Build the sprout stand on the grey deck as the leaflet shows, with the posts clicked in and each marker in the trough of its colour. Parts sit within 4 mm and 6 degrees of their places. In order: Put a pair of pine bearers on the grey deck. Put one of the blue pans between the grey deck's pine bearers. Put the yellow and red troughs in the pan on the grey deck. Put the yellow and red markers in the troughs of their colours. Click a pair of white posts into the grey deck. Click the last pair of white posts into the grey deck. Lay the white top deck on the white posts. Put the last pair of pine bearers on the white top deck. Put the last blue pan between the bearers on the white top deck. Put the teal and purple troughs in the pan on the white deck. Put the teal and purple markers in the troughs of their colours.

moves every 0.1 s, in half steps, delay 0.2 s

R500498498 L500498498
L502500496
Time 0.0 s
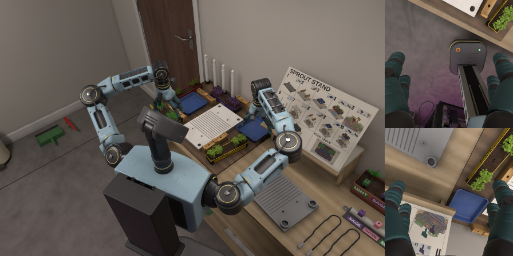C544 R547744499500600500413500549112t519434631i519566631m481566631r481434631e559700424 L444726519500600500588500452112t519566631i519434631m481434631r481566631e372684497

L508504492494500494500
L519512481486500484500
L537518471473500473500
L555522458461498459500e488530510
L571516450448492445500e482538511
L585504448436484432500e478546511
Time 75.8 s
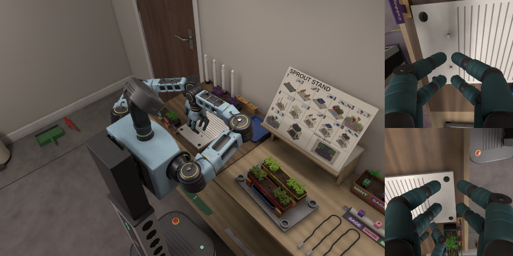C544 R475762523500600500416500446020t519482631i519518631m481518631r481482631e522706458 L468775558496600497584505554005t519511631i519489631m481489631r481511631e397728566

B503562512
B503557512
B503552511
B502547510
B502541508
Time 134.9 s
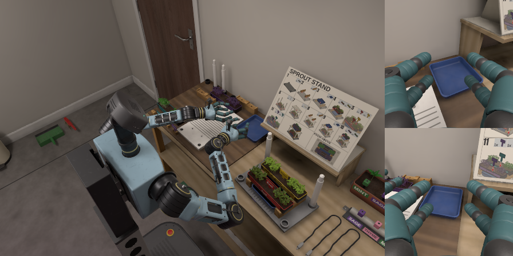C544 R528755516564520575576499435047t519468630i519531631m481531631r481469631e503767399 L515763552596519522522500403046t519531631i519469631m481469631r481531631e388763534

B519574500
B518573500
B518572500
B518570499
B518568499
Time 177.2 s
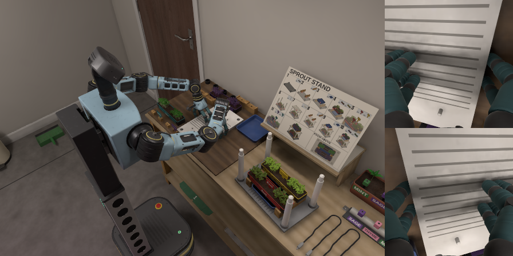C544 R500801555486597520441476577090t518445630i519551631m481551631r481444630e484733472 L483800578515597481441524577090t518555631i519449631m481449631r481556630e400728582

R492478504t500509501i500493500m500493500r500513502 L504478490t501493501i500496499m500497499r500493501
R492464504t500515502i500486500m500486500r500521502 L504464490t501492502m500496499r500492502
R492448504t500516502i500485500m500485500r500523502 L502448492t500491502r500490502
R492430504500500500500t500511502i500494501m500494501r500516502 L502430490t500489502i500499500m500499500r500489502e500470514
R490414506498500498500t500506501i500502500m500502500r500510501 L502414490t500489502i500509501m500509501r500486503e499460518
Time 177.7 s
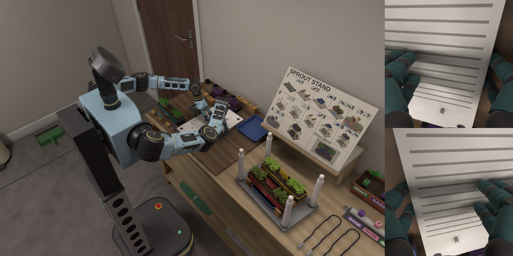C544 R500798555486597519441476577079t519446631i519541632m481541632r481446631e485732471 L483797578515597481441524577094t519558630i519448631m481448631r481558630e399727583

R488404506496498498500t500504501i500507500m500507500r500507501 L502402488498498498500t500482503i500522501m500522501r500475503e497456520
R486400504496494496500t500504501i500508500m500508500r500506501 L496396484498494500500t500474502i500533498m500533498r500462501e489460520
R480402501496482496500t500504501i500507500m500507500r500506501 L481398475498484500500r500464500
R472406497496472496500i500506500m500506500 L469402461498474498500t500481500i500512498m500512498r500472499
R464420495496462496500t500510502i500502500m500502500r500513502e506460516 L455416451498464498500t500488499i500498500m500497500r500482499
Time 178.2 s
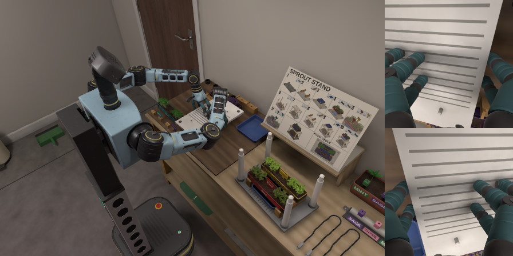C544 R500782555488598517440479578083t519442630i519541632m481541632r481442630e488727471 L482782578515597482440524576070t519552631i519466632m481466632r481552632e397720587

R460432495494456494500t500516502i500494500m500494500r500520503 L448428445498458498500t500492499i500491501m500491501r500487499
R458444495496452496500t500523503i500484500m500483500r500531503 L446438444498456500500t500494500i500488501m500488501r500491499
R458450495496452496500t500532502i500470497m500469497r500544500 L448442443498454500500t500495501i500488501m500489501r500492500
R458454493498452498500t500543498i500453488m500453488r500560491 L450444443498454500500t500494501i500491501m500491501r500491501
R456456493498452496500t500535498i500463491m500464491r500551493 L454444441498452500500i500493500m500493500r500489501
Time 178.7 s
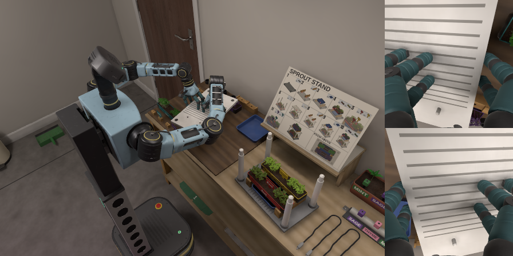C544 R495766553487599511422483560089t519440630i519545631m481545632r481440630e491720471 L473766571520597485423525559066t519551630i519469631m481469631r481552631e386715594

R452458495498450496500i500480494m500480494r500541493 L456444441500452498500t500488502i500495500m500495500r500486502
R450456497498450496500t500515499i500505503m500506503r500525497 L460446441500452498500i500496500m500496500r500484503
R448456497498450498500t500509499i500517506m500518506r500516498 L462448443500452498500t500484503i500497500m500497500
R446454498498450500500t500506500i500521507m500522507r500511499 L464448445498454498500
R446454498500450502500t500504500i500521505m500522505r500508499 L464448445498454498500i500498500m500498500
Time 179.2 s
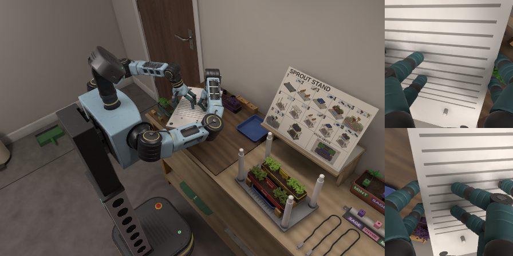C544 R489757551485599506406484531038t519457631i519511625m481510625r481457632e491716473 L461757561523597493408524529089t519564628i519458631m481459631r481564628e379713596

R446454496500450502500t500504500i500518503m500517503r500507500 L464448445500452498500r500483504
R444452494500450502500t500505500i500514502m500513501r500507500e495468518 L466448447500452498500e526476495
R444452494500450504500t500506501i500510501m500508501r500508501e495458518 L466450447500452498500
R444450492500452506500t500507501i500507500m500506500r500509500e496450516 L466450447500452500500t500486503r500485503
R444450492500452506500t500508501m500504500r500510501e494450514 L466450447500452500500
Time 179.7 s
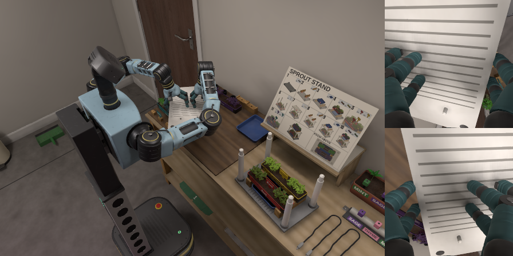C544 R481748551483599500402483497068t519449630i519533631m481534631r481449631e490711476 L452747550525597501403525497089t519562628i519456632m481456632r481562629e381710596

R444450490500454504500t500508501i500503500m500504500r500510501e490452514 L469452451500452498500e544464487
R446452490500456502500i500502500r500510501e488450516 L473454455500456498500e538448489
R450458489498462502500i500502500e488452512 L477460461500462498500e528436489
R454464489498468502500r500510501e490456510 L481464467500468498500e522436487
R462474491500474502500m500501500e492468508 L485472474500474498500t500489502e514446490
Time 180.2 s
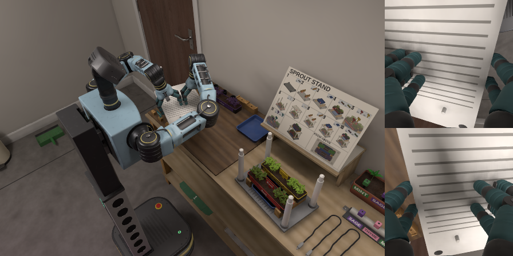C544 R470737550482598493409481462079t519446630i519541631m481541631r481446630e489699480 L444736539522597510411524463087t519559629i519456632m481456632r481560629e390700594

R470480491500480502500t500509501i500501500 L491478482500480498500e508456492
R480486493 L498486490
hold
L502496500
hold
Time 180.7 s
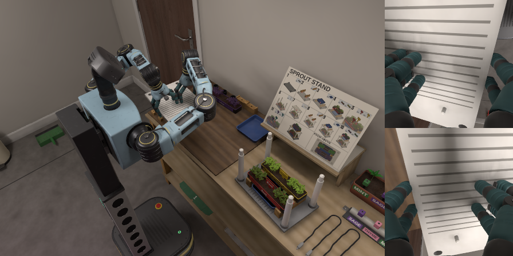C544 R465733549484598490416481449080t519445630i519542631m481542631r481445630e487695481 L441732534521597513417525450087t519559629i519456632m481456632r481560629e392692592

Rr500510501
hold
Rm500501500 B500498500
R492498494 B501491500
B502481500
L508498496502498500500 B502471500
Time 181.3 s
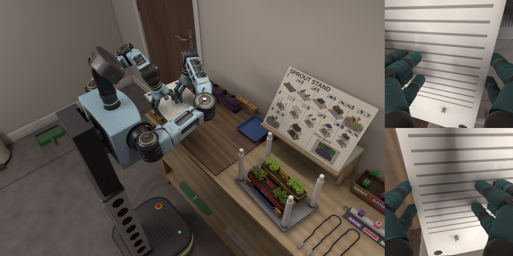C544 R465733548484598490416481449081t519445630i519542631m481542631r481445630e488695480 L441732534521597512417524449087t519559629i519456632m481456632r481560629e393691591

L512496494 B503462500
B504453500
B504446501
B505440501
B505435500
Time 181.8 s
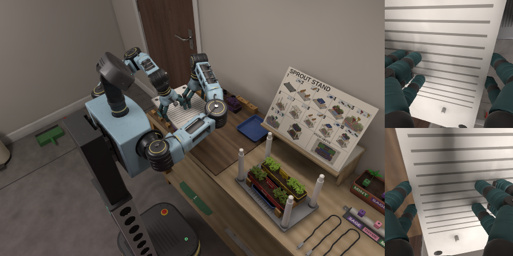C544 R479733533483598490416480449081t519445630i519542631m481542631r481445630e502695464 L455732518520597513417524449087t519559629i519456632m481456632r481560629e408691575

B506431500
L506498500 B506429500
B506428501
B505429501
B505431501
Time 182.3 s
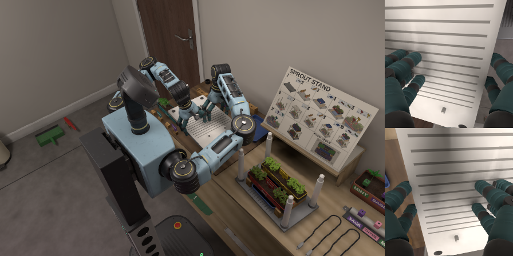C544 R504733506483598490416480449081t519445630i519542631m481542631r481445630e526695438 L480732491520597513417524449087t519559629i519456632m481456632r481560629e431691549

B505435500
B505440500
B505446500
B504453500
B503462500
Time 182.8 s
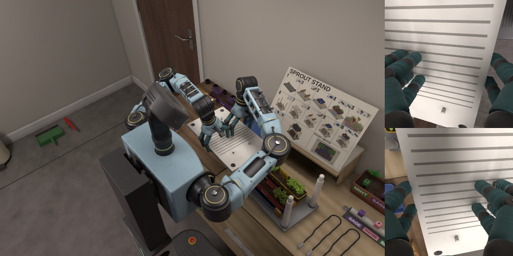C544 R524733483483598490416480449081t519445630i519542631m481542631r481445630e544695418 L500732468520597513417524449087t519559629i519456632m481456632r481560629e449691529

B502471500
B502481500
B501491500
hold
hold
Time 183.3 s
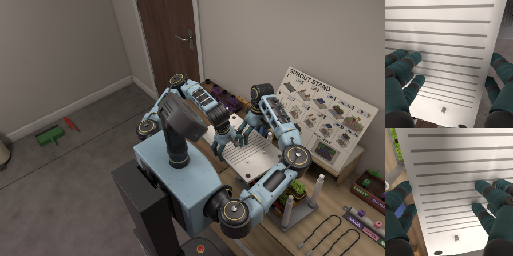C544 R535733471483598490416480449081t519445630i519542631m481542631r481445630e557695404 L511732456520597513417524449087t519559629i519456632m481456632r481559629e462691515

hold
hold
hold
hold
hold
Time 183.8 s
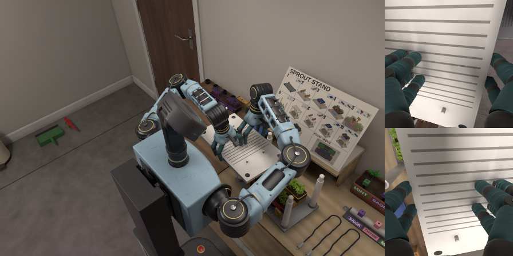C544 R534733472483598490416480449081t519445630i519542631m481542631r481445630e557695404 L510732457520597513417524449087t519559629i519456632m481456632r481559629e462691515

hold
R510498486e510494486 L522498493
R533498475e517482475 L546498483
R559498464 L571498472502500496500
R577498458502500500500 L587500464
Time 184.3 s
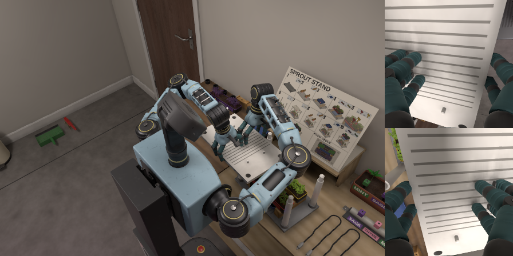C544 R535733471483598490416481449081t519445630i519542631m481542631r481445630e558694403 L512732457520597513417524449087t519559629i519456632m481456632r481560629e463691515

R585498454 L595500461
R587496452 L597500459504500496500
R587496452500500498500 L599498461
R587498452 L597498461
R585498454500500498500e519496459 L597500461502500494500
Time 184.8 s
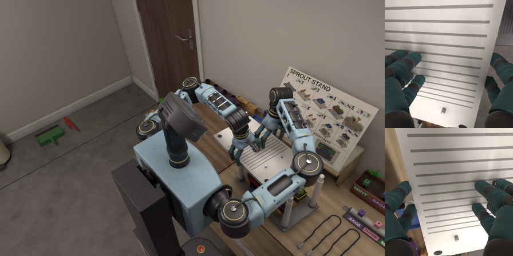C544 R555733463484598491416482448081t519445630i519542631m481542631r481445630e565693393 L531733448520597514417525450086t519559629i519456632m481456632r481559629e479690503

R581502456 L591502463
R563510464 L575510472
R543520473 L554520482
R522528483500500500500 L532528493e514508484
R504532492 L516532500
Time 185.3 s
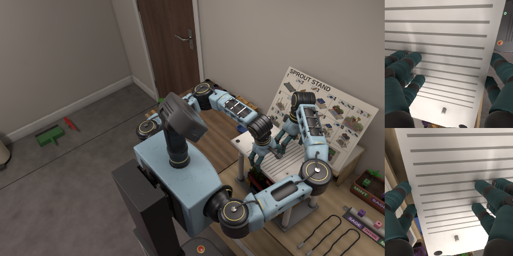C544 R572734455485598492416483449081t519445630i519542631m481542631r481445630e568694385 L548734440521597515417526450086t519559629i519456632m481456632r481559629e489691492

R494530496 L506530504
R492528496 L502526504
R492524496 L502522506
R492522496 L502520504
hold
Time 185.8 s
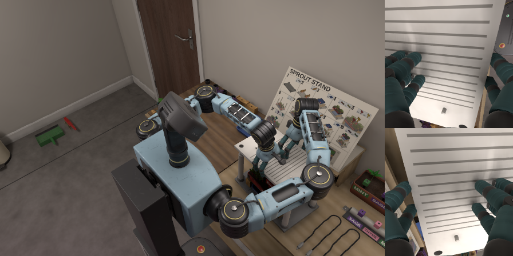C544 R574740455485599492416483448081t519445630i519542631m481542631r481445630e569696384 L550740440522596515418526450086t519559629i519456632m481456632r481559629e490692491

L502506504
hold
hold
hold
R492506496 L502506504
R490514496 L502512504
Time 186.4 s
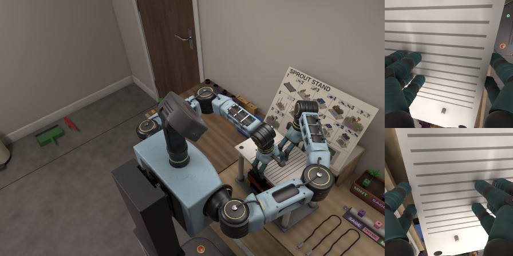C544 R574743455485599492416483449081t519445630i519542631m481542631r481445630e569697384 L550743440522596514417526450086t519558629i519456632m481456632r481559629e490694491

R490522496 L502520504
R492524496 L504522504
R492524496 L504522504
R492522496 L504520504
L502514504
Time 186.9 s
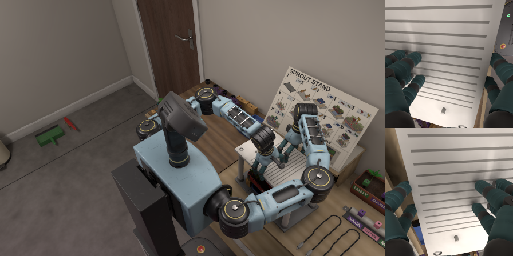C544 R574747455485599492416483449081t519445630i519542631m481542631r481445630e569699384 L550747440522596515417526450086t519558629i519456632m481456632r481559629e490696491

hold
hold
L504502504
L504502504502498496500
hold
hold
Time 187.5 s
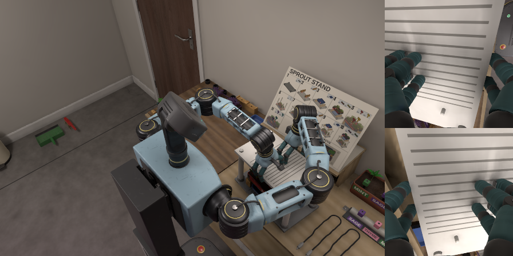C544 R574748455486599492416484448081t519445630i519542631m481542631r481445630e569700384 L549749440522597514417526450085t519558630i519456632m481456632r481558629e490697492

hold
R502500502t500505501r500505501 L492498496t500495501r500495501
R510496508t500499500r500499500 L482492489t500501500r500501500
R518490513t500497500i500502500m500502500r500497500 L474480485t500503500i500498500m500498500r500503500
R522482513500500500500t500494499i500505500m500505500r500494499 L472466485t500497501i500505499m500505499r500496501
R518464511t500500501i500511500m500510500r500500501 L470444493t500496501i500511499m500511499r500496501e494470504
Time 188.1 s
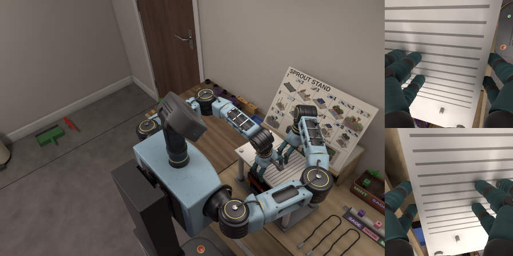C544 R574748455485599492416483448080t519446630i519542631m481542631r481446630e569700385 L549748439523596515418527450084t519556630i519456632m481456632r481557630e490697492

R512448508t500503501m500509500r500503501 L468430507t500497501i500511500m500511500r500497501e486464512
R506440506t500504501 L453440537t500497501i500503500m500502500r500497501e465472541
R504444504 L436462570502498498500t500478501i500525495m500525495r500467500e442488568
R500462504 L423484596502496498500t500495500i500505500m500505500r500494500e418502588
L415494608502496498500t500491499r500491499e403506591
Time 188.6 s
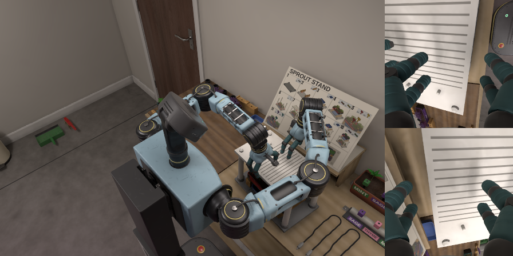C544 R579740457485599492416483448091t519445631i519552631m481552632r481445631e567695389 L541737440524596515418528450071t519553631i519465631m481465631r481553631e485691497

L415500612502496500500t500490499r500496499
L419502612502496500500t500489500r500489500
L433508616502496500500t500495499i500508498m500507498r500491499
L449516623504496498500t500478494i500534487m500534487r500465489
L474528627t500496500i500498500m500498500r500497500
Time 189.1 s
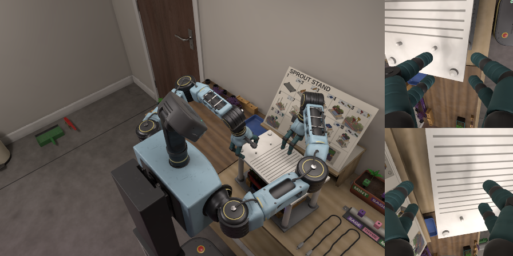C544 R579736458485599492416483448091t519446631i519553631m481553632r481446631e566694390 L526736461526595516420531448048t519535631i519471631m481471631r481536631e467692512

L494536628504496498500
L514544626e430520516
L528546623504496498500i500491502m500491502
R500498496 L536548623
L537548621504496496500
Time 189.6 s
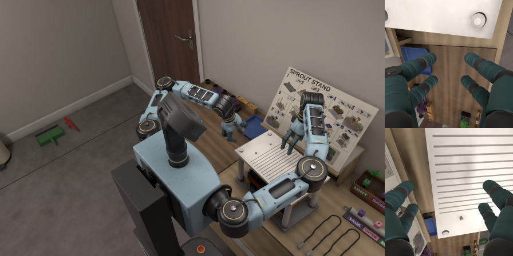C544 R579736458485599492416483448091t519446631i519553631m481553632r481446631e566695390 L522742489527595518422532447040t519529631i519472630m481472631r481528631e443698521

L537550621
L537550621504496496500
L537550621504496496500
L539550621
L539550621504498496500e524518495
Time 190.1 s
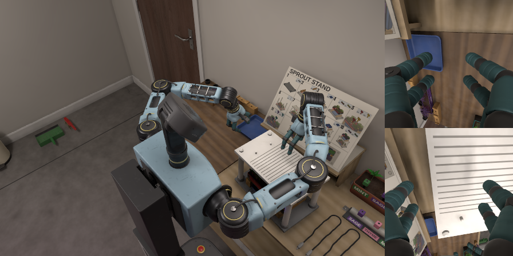C544 R579736458485599492416483448091t519446631i519553631m481553632r481446631e566695390 L530753515528594520424534445043t519529631i519471631m481470631r481530631e440703522

L537550619504498494500e532512495
L535546611e538512493
L531540599504496496500e542516491
L524530577
L518522556
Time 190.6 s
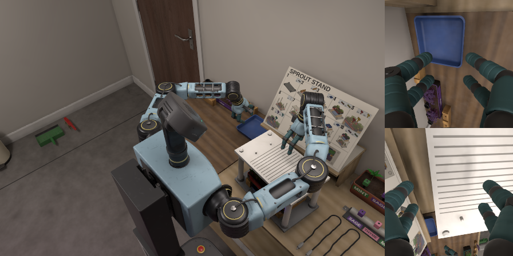C544 R579736458485599492416483448091t519446631i519553631m481553632r481446631e566694390 L538763540530593521425537444043t519529631i519470631m481470631r481530631e446706521

L511512530
L504504512502500498500
hold
hold
hold
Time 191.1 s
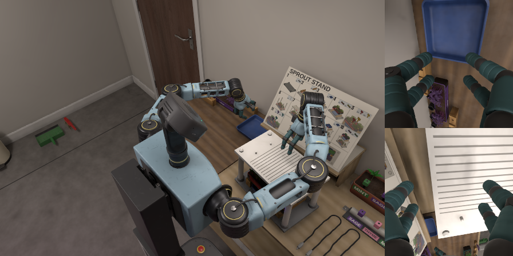C544 R579736458485599492416483448091t519446631i519553631m481553632r481446631e566694390 L541767550530593522426538444043t519529631i519470631m481470631r481530631e450708520

L500500498 B500502500
B501509500
B501519500
B502529499
B503538499
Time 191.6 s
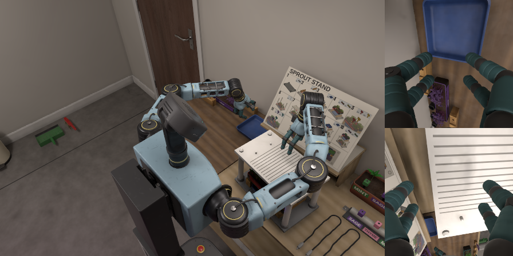C544 R579736459485599492416483448091t519446631i519553631m481553632r481446631e566694391 L541767550530592523426538444043t519529631i519470631m481470631r481530631e449708521

B504546500
B504553500
B504559500
B505563499
B505565499
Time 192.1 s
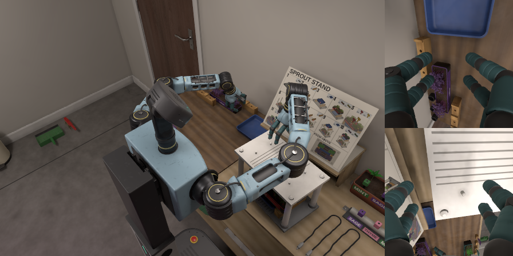C544 R566736479485599492416483448091t519446631i519553631m481553632r481446631e551694413 L528767570530592523426538444043t519529631i519470631m481470631r481530631e435708543

B505566499
B505566500
B505564500
B504561500
B504556499
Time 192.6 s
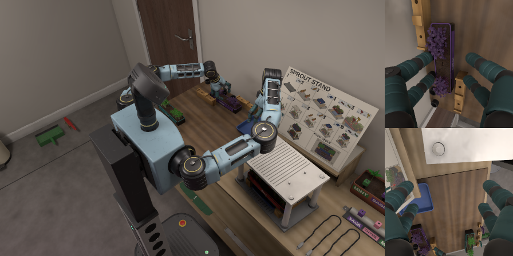C544 R547736507485599492416483449091t519446631i519553631m481553632r481446631e532694441 L510767599531592523426538444043t519529631i519470631m481470631r481530631e416708572

B504549499
B503541499
B502532500
B502523500
B501513500
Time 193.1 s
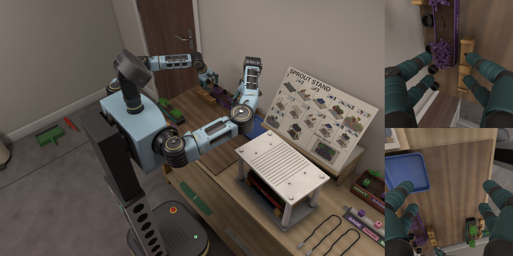C544 R532736529485599492416483449091t519446631i519553631m481553632r481446631e519695461 L496767621531592522426538444043t519529631i519470631m481470631r481530631e403708592

hold
hold
hold
hold
hold
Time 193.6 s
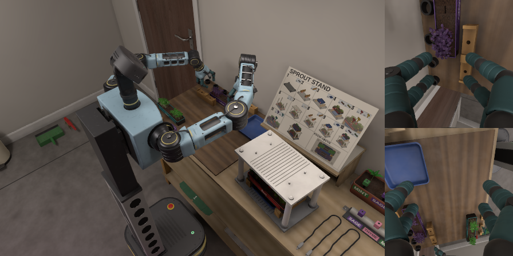C544 R530736532485599492416483449091t519446631i519553631m481553632r481446631e517694464 L493767624531592523426538445043t519529631i519470631m481470631r481530631e402708595

L494522504
L490546506
L486576510
L482592513500498502500
L482588513
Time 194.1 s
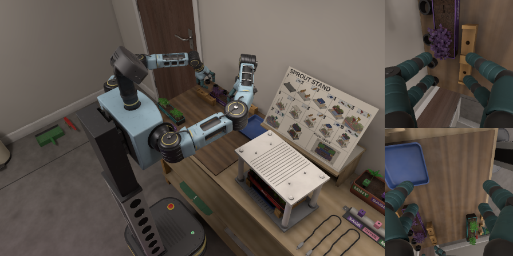C544 R530736532485599492416483449091t519446631i519553631m481553632r481446631e517694464 L492772625531592522426538444043t519529631i519470631m481470631r481530631e401711594

L484572510
L490542506
hold
L498504498
hold
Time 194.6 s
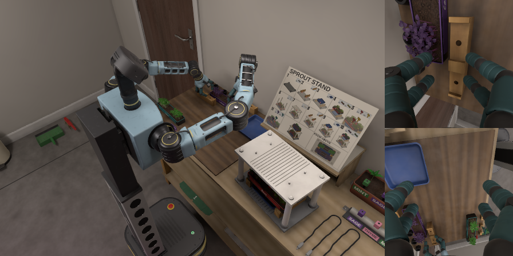C544 R530736533485599492416483449091t519446631i519553631m481553632r481446631e517694464 L490787628530593523426537444043t519529631i519470631m481470631r481530631e402716593

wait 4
L500496496
hold
hold
hold
L490516506
L482534515
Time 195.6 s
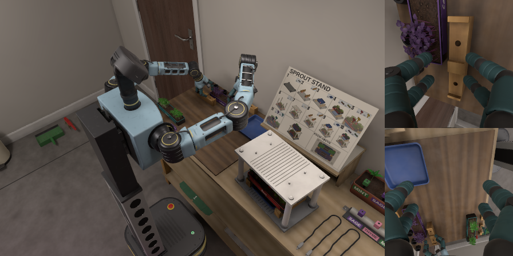C544 R530736532485599492416483449091t519446631i519553631m481553632r481446631e517694464 L490787628530593523426537444043t519529631i519470631m481470631r481530631e402716593

L482548515
L488552510
L494546502
L496538498e516512492
hold
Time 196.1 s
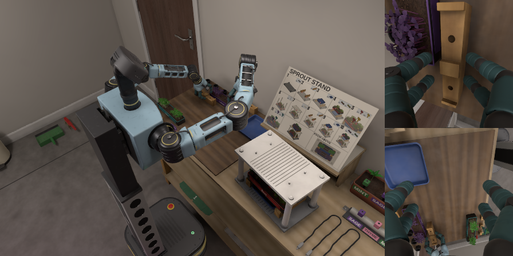C544 R530736533485599492416483449091t519446631i519553631m481553632r481446631e517694464 L488795630530593522426537444043t519529631i519470631m481470631r481530631e402719592

L498508498
hold
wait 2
Lt500495500i500505500m500505500r500495500
hold
Lt500495500i500505500m500505500r500495500
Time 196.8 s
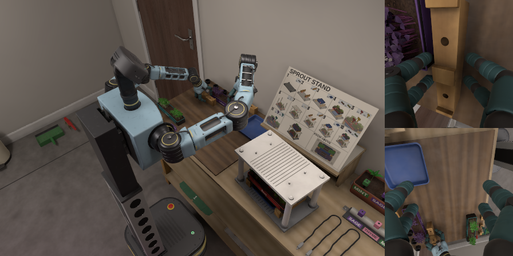C544 R530736532485599492416483449091t519446631i519553631m481553632r481446631e517695464 L487799630530593523426537444042t519529631i519471631m481471631r481530631e404721591

Lt500495500i500505500m500505500r500494500
Lt500495500i500505500m500505500r500494500
Lt499500500i500501500m500501500r500494500
Lt500494498i500511497m500510497r500490497
Lt500482493i500528488m500528488r500473488
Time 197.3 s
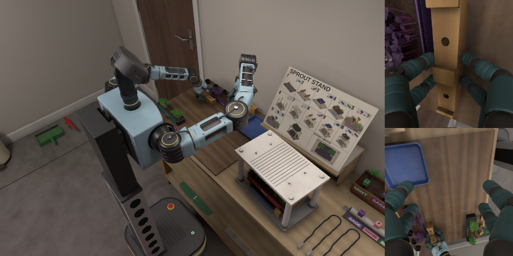C544 R530736532485599492416483449091t519446631i519553631m481553632r481446631e517695464 L487799630530593523426537444030t519522631i519476632m481476632r481523632e404721591

Lt500472487i500541476m500542476r500460476
Lt500471485i500542473m500543473r500458472
Li500541474m500541474
hold
R502498492500508498500t500513501i500488500m500489500r500513501 L500490496m500541474
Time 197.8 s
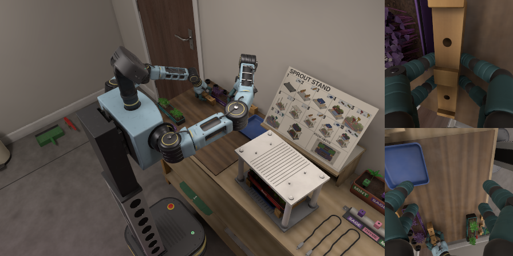C544 R530736532485599492416483449091t519446631i519553631m481553632r481446631e517695464 L487799630530593523426537444024t518520630i519480630m481480630r481520631e404721591

R507498482500522494500 L500474496
R517496470498542490500t500512500i500489500m500490500r500512500 L500450498
R525496457496560486500t500510500i500489500m500490500r500510500 L498430498
R529494451496572484500t500511500i500489500m500489500r500510500 L498412496
R533494447495580480500t500505500i500495500m500490500r500505500 L498400496
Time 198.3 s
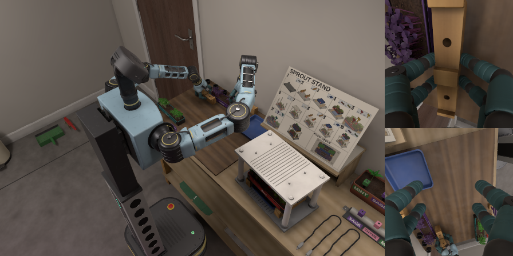C544 R532736530488599493409486462066t519460631i519541631m481542632r481458632e518695461 L488795630530593523426537444024t518520630i519480630m481480630r481520631e403719592

R532494445495584480500t500504500i500495500m500495500r500505500e515492452 L500400498
R534496445495586480500t500503499i500496499m500496499r500504499e511488452 L500412498
R534496443495586480500t500512497i500483496m500485496r500517496 L500434498
R536496443499586480500t500501500i500499500m500499500r500502500
R534494443503586482500t500497501 L498484498500498500500
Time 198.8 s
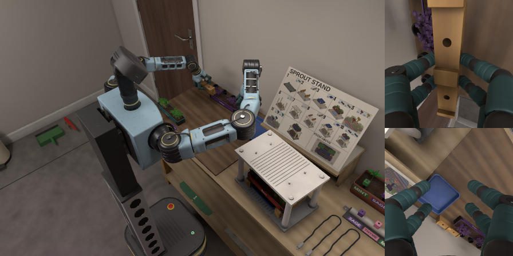C544 R539735519498600494402499520046t519469631i519531631m481531631r481468631e522694450 L487776630530593523426538444024t518520630i519480630m481480630r481520631e399712595

R534494445505588482500m500506501
R534494445507588482500
R534496445507586480500r500499500
R534496445507586480500e501498456
R534496445509586480500e499492458
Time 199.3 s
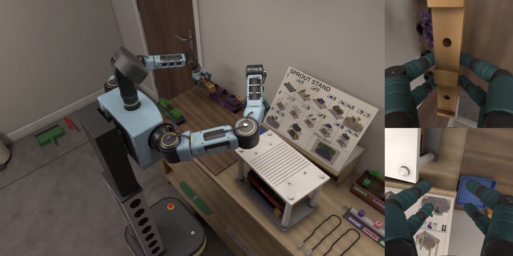C544 R547734508508600495434509574046t519469631i519531631m481531631r481469631e524693438 L487773630530593523427537443024t518520630i519480630m481480630r481520631e398711595

R534494445511586482500e497496454
R534494445515586482500
R532494445519584481500
R532496445521584481500
R532496445523584481500
